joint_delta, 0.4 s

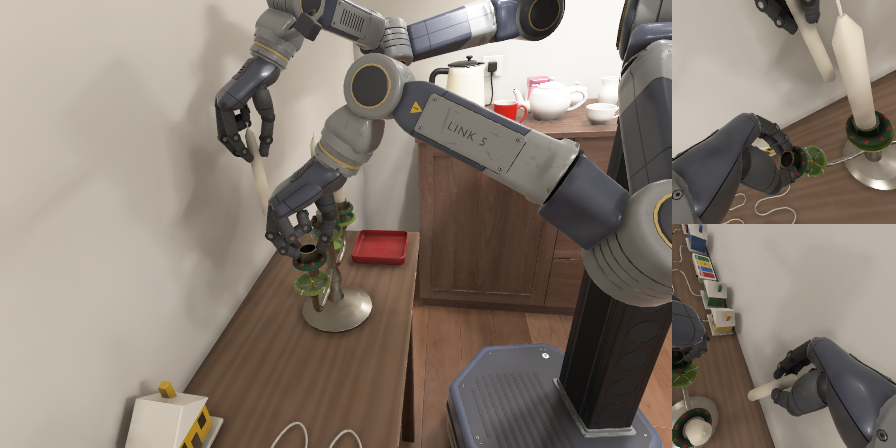R joints -9 86 -60 49 51 -75 25, 631 122 1103, 0 0 -100, 89 46 0, 11, tips 15 32 125, 24 58 125, 6 58 126, -10 41 61, -21 40 55. L joints 56 59 -68 100 43 -81 27, 545 256 999, 0 0 -100, -100 4 0, 21, tips 15 -30 124, 24 -65 125, 6 -65 125, -10 -42 56, -22 -42 51. Torso joints 618. Base. Camera 465 731 1288, 7 -88 -48, -99 -2 -11

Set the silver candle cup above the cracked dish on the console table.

R501499500500500501500489t500504499i499498500m500497499r500500500l500500500 L625448464504516555395485t501489497i499505499m500506498r500500500l501500500 T501 B500500500
